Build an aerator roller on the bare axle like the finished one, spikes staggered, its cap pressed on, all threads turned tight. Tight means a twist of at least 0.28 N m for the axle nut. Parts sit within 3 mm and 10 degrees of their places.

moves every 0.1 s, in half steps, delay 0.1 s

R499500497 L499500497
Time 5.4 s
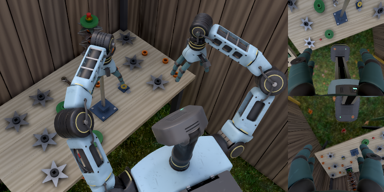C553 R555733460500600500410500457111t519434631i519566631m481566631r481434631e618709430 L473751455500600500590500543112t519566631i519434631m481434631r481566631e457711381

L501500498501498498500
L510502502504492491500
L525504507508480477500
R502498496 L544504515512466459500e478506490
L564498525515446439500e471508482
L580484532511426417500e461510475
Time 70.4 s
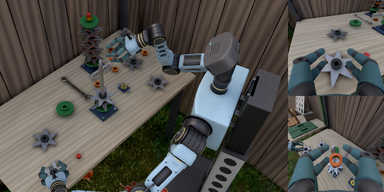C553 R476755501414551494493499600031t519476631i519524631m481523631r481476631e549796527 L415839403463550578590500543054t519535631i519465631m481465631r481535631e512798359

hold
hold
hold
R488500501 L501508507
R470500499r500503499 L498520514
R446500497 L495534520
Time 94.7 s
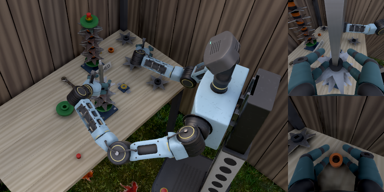C553 R518848607521550584597500475030t519477631i519524631m481524631r481476632e577822529 L463801498538550578590500456053t519535631i519465631m481476629r481525629e492789398

R472408454502472501500 L454476409500488500500m500490502r500510502
R462412439503462499500m500495499r500505499 L454478413500476500500m500488502r500512502
R455420429501454498500 L454482422500464500500m500489502
R450424422500452500500r500506498e514510489 L456486432500456500500m500493501
R450426422500450500500m500494498e511508494 L458486439500452500500r500503500
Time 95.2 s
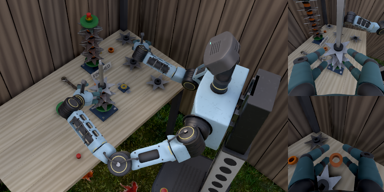C553 R512831598504550586600500495030t519477631i519524631m481524632r481476631e579824527 L453797480529550582594500467053t519535631i519465631m481469631r481532631e493787385

R448426421500450500500e506504496 L459488441500450500500
R448428421500450500500 L458488443500450500500
R448428421500450500500 L460488444500452500500
R448428421502450501500 L461488445500454500500
R450428422502448501500 L468490455500460500500
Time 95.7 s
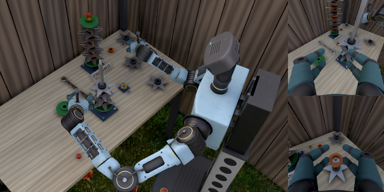C553 R499814580471550581594500533030t519477631i519524631m481524631r481476631e580825525 L442795467496550587600500504053t519535631i519465631m481465631r481535631e499785367

R452426423500448500500e482490505 L476492465500468500500
R452426421500448500500e477486507 L486494478500480500500
R456426418499448502500e473484505
R461428416499448502500m500494498r500507499e472484503 L499498497499496502500
R467428414499450502500e469482501
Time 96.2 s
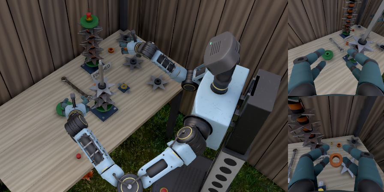C553 R489801564447550568578499562030t519477631i519524631m481524631r481476631e577823525 L438794461481550585598499522053t519535631i519465631m481465631r481535631e502783362

R472426412500450500500
R476426412500448500500
R482426410500448500500r500507498
R484426409499448502500
R487428408499448502500m500493499
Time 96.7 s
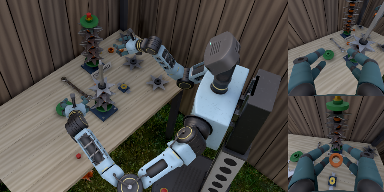C553 R482785544424550542548499588030t519477631i519524631m481524631r481476631e568818524 L437794461480550584597500523053t519535631i519465631m481465631r481535631e502783362

R488428406497448501500e452464495
R488428406498448499500r500507498
R485426407500448500500
R485426407500448500500
R487426408500448500500
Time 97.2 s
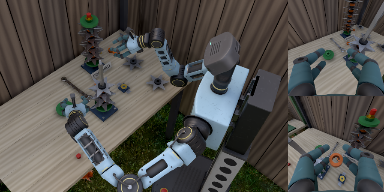C553 R478771526415550515517500598030t519477631i519524631m481524631r481476631e560812523 L437794461480550584597500523053t519535631i519465631m481465631r481535631e502783362

R487428408497450501500
R488430411497452501500e457440498
R489440423497458501500e467444509
R493454442500468500500m500492498e476454518
R498470466500478500500e486468516
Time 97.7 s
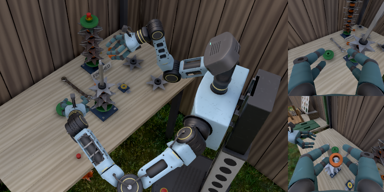C553 R475757506415550485483500599030t519477631i519524631m481524631r481476631e550800521 L437793461480550584597500523053t519535631i519465631m481465631r481535631e502783362

R501484483e493484510
Re498492505
Rr500508498
R502498501
hold
R499498502
